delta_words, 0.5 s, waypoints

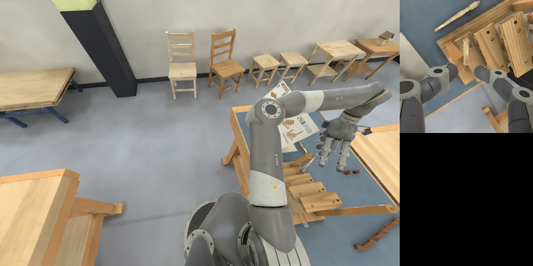R 598 612 297, -3 96 -29, -37 -28 -89, 22, tips 0 -24 176, 30 125 157, 0 21 178, -30 119 162. Base. Camera 867, 0 84 54, 100 0 0

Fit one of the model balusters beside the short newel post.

R down 14 near 4 tipaway 0 open 1t500500500i500499500m500500500r500502498 B501500500
